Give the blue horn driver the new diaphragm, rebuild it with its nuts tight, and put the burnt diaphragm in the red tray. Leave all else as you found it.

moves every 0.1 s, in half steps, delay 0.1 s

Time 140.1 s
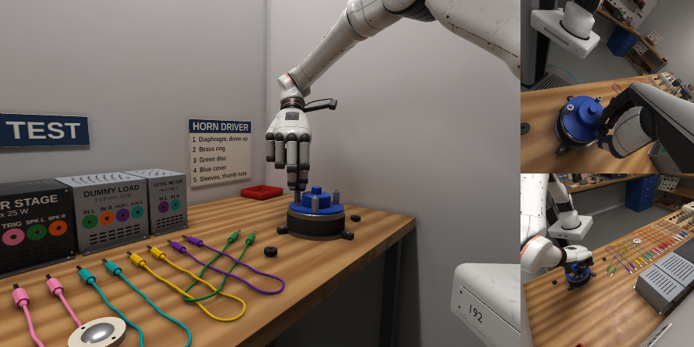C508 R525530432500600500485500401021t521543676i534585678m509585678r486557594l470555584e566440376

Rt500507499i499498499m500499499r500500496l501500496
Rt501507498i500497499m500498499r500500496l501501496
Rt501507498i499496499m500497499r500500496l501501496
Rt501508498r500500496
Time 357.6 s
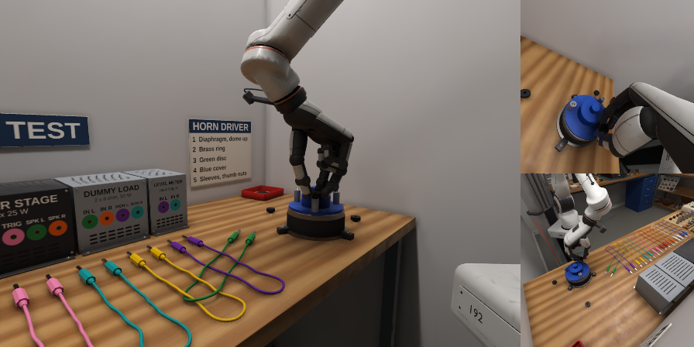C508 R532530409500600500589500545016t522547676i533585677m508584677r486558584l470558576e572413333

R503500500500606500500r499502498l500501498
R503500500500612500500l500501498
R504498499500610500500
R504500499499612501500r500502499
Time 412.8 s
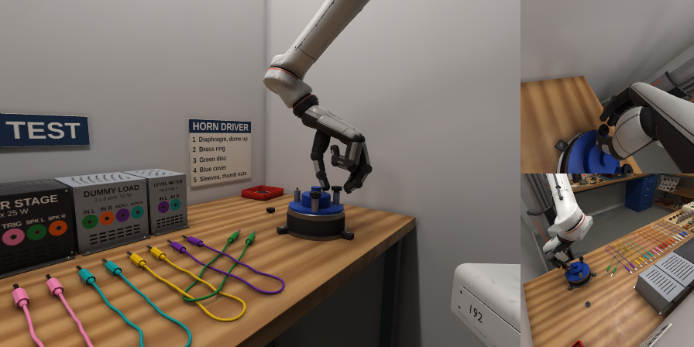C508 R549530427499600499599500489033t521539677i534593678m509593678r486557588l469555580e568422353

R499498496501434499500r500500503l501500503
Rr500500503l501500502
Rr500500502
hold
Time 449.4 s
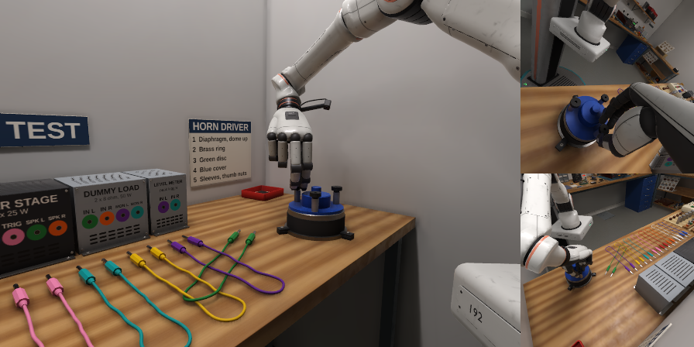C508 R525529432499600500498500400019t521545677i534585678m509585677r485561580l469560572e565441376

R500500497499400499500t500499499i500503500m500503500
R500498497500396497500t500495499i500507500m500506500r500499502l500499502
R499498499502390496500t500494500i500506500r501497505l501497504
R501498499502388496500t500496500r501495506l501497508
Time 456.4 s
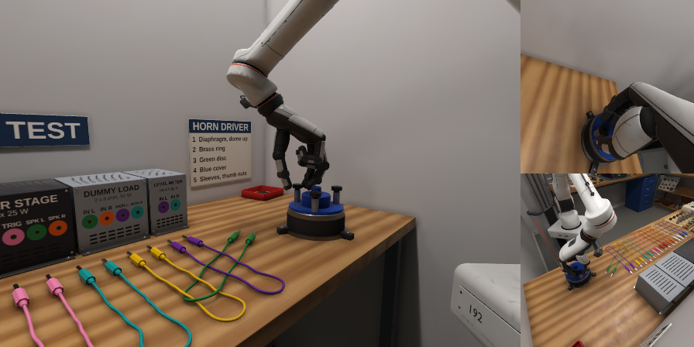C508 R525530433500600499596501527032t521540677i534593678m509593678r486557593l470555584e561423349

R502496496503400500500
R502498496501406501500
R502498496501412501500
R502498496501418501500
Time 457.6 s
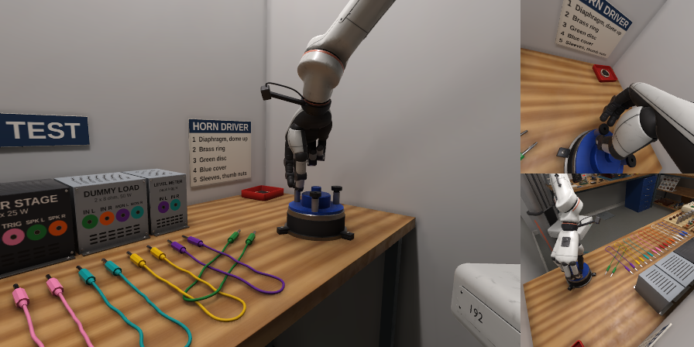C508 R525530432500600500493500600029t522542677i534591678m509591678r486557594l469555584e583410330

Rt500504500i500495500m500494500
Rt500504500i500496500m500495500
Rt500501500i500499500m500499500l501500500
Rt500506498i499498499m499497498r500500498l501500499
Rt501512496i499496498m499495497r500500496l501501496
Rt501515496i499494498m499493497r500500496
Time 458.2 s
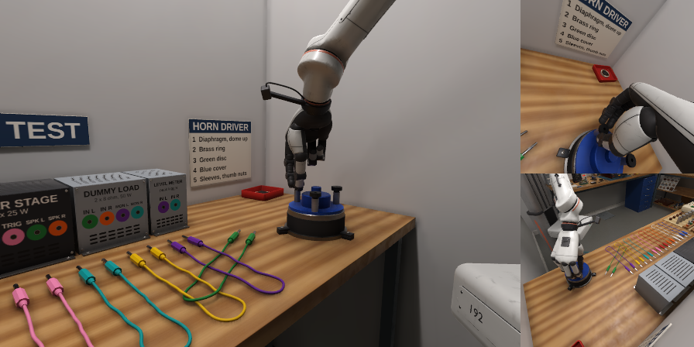C508 R525529432500600500493500600020t522545677i534585678m509586679r486557594l470555584e583410330

Rt501513496r500500496l501501496
R500498500501498499500t501514496i499493498m500493497r500500496l501501497
Rr500500496l501501497
R500498500500510500500r500501496l500501497
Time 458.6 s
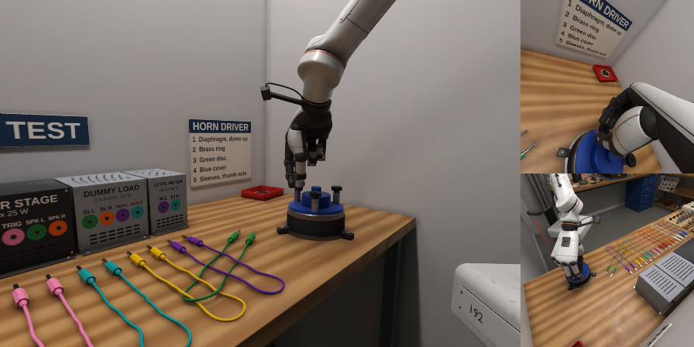C508 R525530432500600500493500600017t521547676i534585678m508585678r486557588l470557579e583410330

R500498500500540500500r500501496l500501497
R500498500500570500500
R500498500500586500500r499501496l500501497
R500498500501594499500
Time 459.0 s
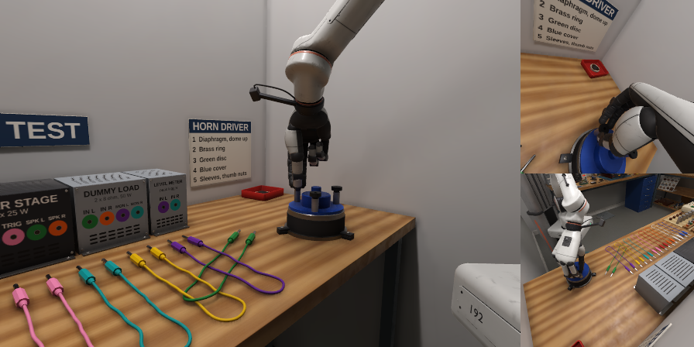C508 R525530432500600500520500598017t521547676i534584678m509585678r486558583l470558575e580411332

R501498501500596497500
R501498501500602497500r500502499l500501499
R503498500499604499500
R503500500499608499500
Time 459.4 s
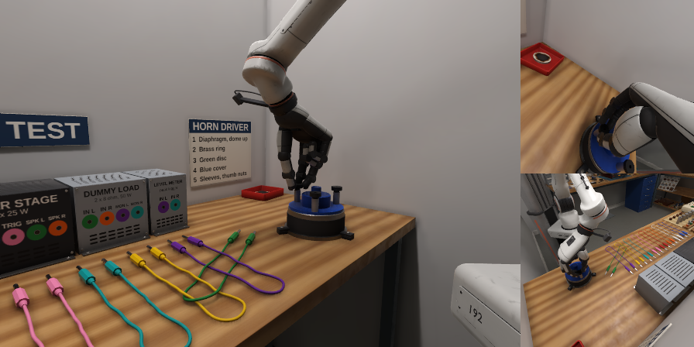C508 R525529432499600501580500560017t521546676i534584678m509585677r486559580l469559573e566418343

R503500500499608499500r499502499
R503498500497610500500
R504500499497610500500
R504500499497612500500
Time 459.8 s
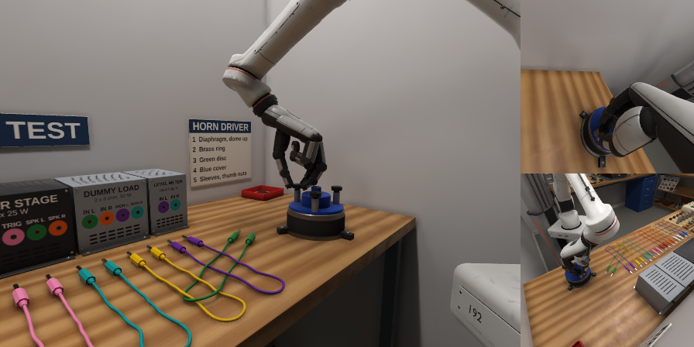C508 R525529433500600501598500482017t521547676i534584678m509585678r485561580l469560572e555432359

R503500497499612501500
R503500497499606501500
R503498497499606501500
R503498497500598503500
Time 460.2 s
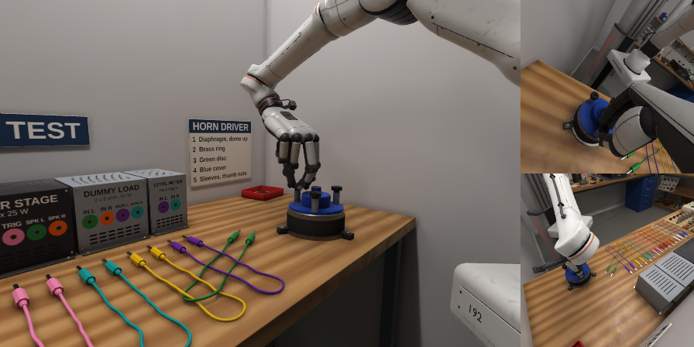C508 R525530433501600501553500415017t521547676i534584678m509585677r485561579l469560572e557443373

R503498497500594503500
R503498497498568504500
R503498497498532504500
R502498496
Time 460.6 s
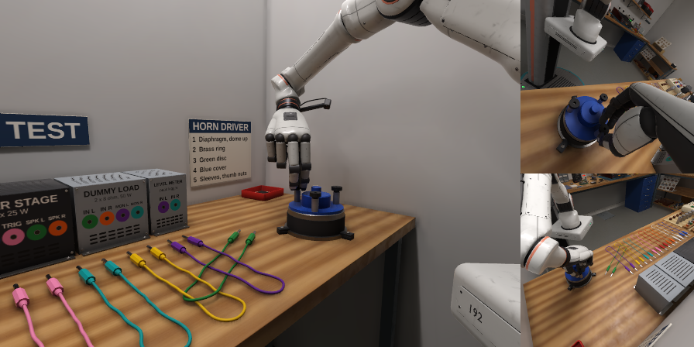C508 R525530433502600500494500400017t521547676i534584678m509585677r485561579l469560572e565441376

hold
R500498497500500503500t503514496i499495498m500494498
Rt501507498i499497499m500497499
Rt499500500i500499500m500500499
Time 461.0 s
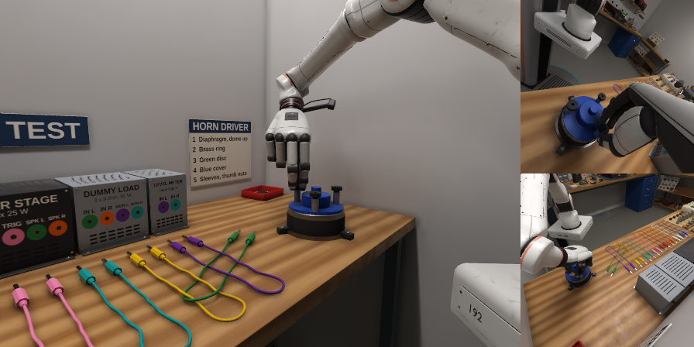C508 R525530433500600500487500401017t521547676i534584678m509585677r485561579l469560572e566440376

R502500496500476500500t499499500i500501500m500501500
R502500496500438500500t500499500i500502500m500502500
R500500497500414500500t500498500i500503500m500502500
R499500499500404500500t500497500i500504500m500504500
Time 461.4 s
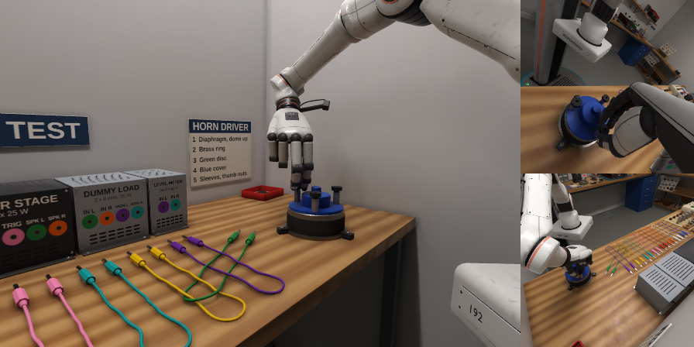C508 R525530432499600500509500400021t521544677i534585678m509586677r485561579l469560572e563442376

R499498499500396497500t499495499i500506500m500505500r500500504l500500503
R500498497502390496500t500497500m500505500r500497508l501497506
R500498497500392497500r500498505l501496508
R501498499500392497500r500498507l501498505
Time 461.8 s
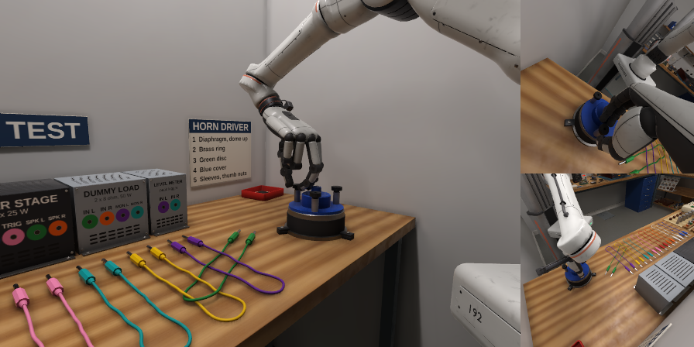C508 R525530433499600500576501435031t521540676i534592678m509591677r485560584l469559576e555440369

R501500499501390499500i500501500m500503501r500498507
R500498497501388499500m500503502r501498505l501500502
R500494497503390500500r500500503l500500502
R500496497503392500500r500500502l500500502
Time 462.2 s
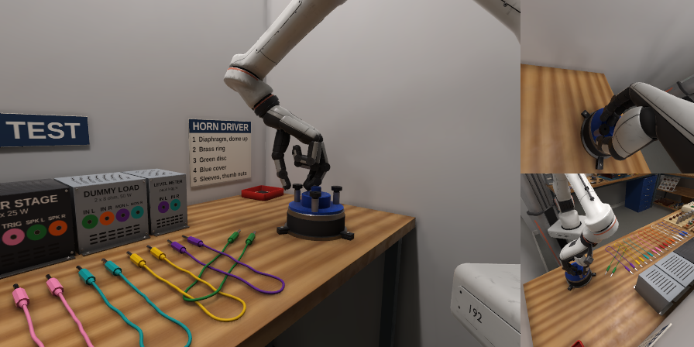C508 R525530433499600499600501501032t521540677i534593678m509593677r486557592l469557581e557427354

R502496496503396500500m500499500l500500502
R502496496501400501500
R502496496501402501500l501499501
R500496497501410501500l501499501
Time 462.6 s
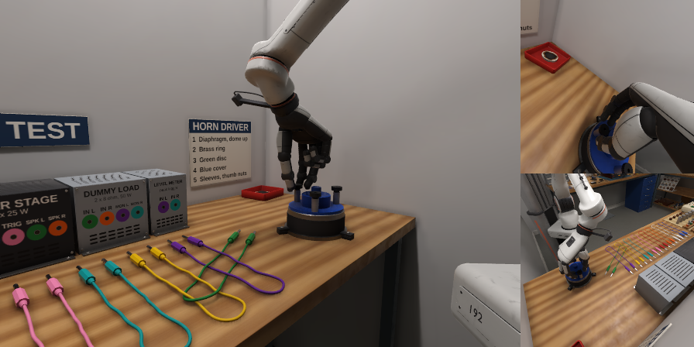C508 R525530433501600499568500573033t521540677i534593678m509593678r486557594l469556583e570415339

R500498497503418503500
R501498499501424504500
R503496497500452503500
R503494500501484501500
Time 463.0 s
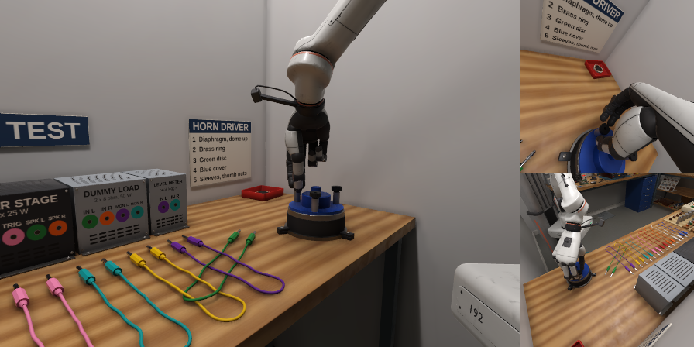C508 R525530432501600499500501600032t521540677i534593678m509593678r486557594l470556584e582410331

hold
hold
Rt500503500i500499501m500497500
Rt500505500i500493501m500494500
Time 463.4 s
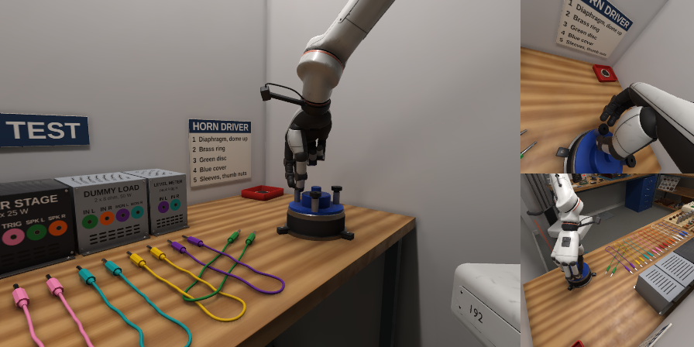C508 R525530432501600500493500600032t521540677i534593678m509593678r486557594l470556584e583410330

Rt500505500i500490500
Rt500505500i500493499m500494499
Rt500504500i500496500m500495500
Rt500502499i500497499m500499499
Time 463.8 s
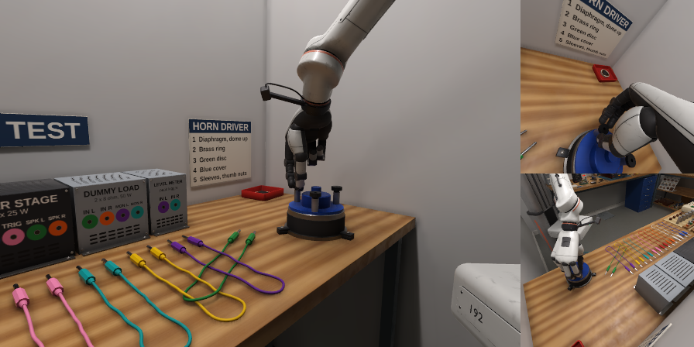C508 R525530432501600500493500600020t521545677i534585678m509586678r486557594l470556584e583410330

Rt501506498i499495499m500498499r500501497l500500498
Rt501510497i499494498m500497498r500500496l501501496
Rm500496498r500500496
Rt501511497i499493498m500495498r500500496l501501496
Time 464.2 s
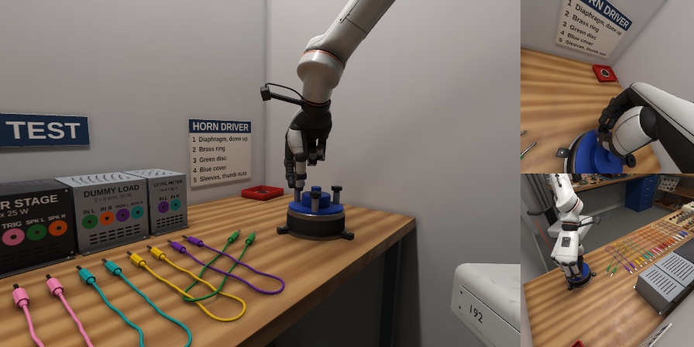C508 R525530432501600500493500600018t521546676i534584678m509585677r486557591l470556581e583410330

Rr500500496l501501497
Rr500501496l501501497
R499500499500504500500i498493498m500496499r500501496l500501497
R499500499500532500500
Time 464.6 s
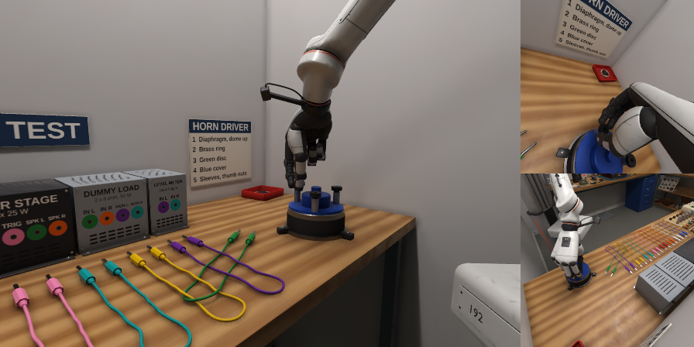C508 R525530432501600500494500600017t521546676i534584678m509584677r486558586l470558577e583410330

R501498499500564500500t501511497r500501496l500501497
R500500500500582500500t502514496i498492497m499494497r500501496l500501497
R500500500501592499500t503514496l500501497
R500500500500596497500r499502498
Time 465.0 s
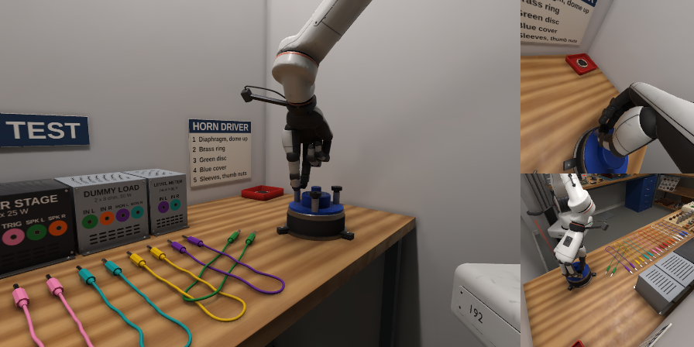C508 R525530432499600500541501591017t520546676i534583678m509584677r486559581l469559574e577412334

R501498499500600497500
R501498499499604499500r499502499
R501500499499606499500
R503500500499612499500
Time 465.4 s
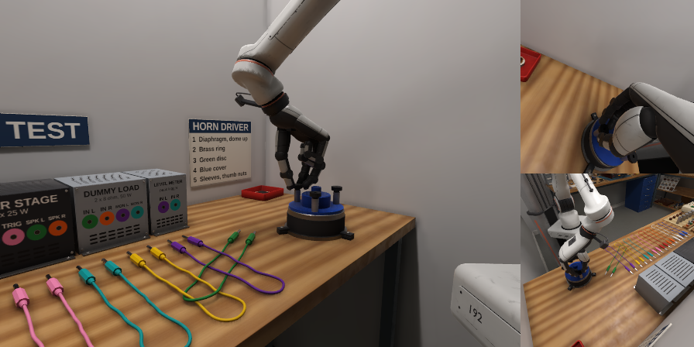C508 R525530432499600501593500537016t521546676i533584678m508584677r486561580l469559572e563420346

R503500500499610499500
R501500499497612500500
R503500497497610500500
R503500497499610501500
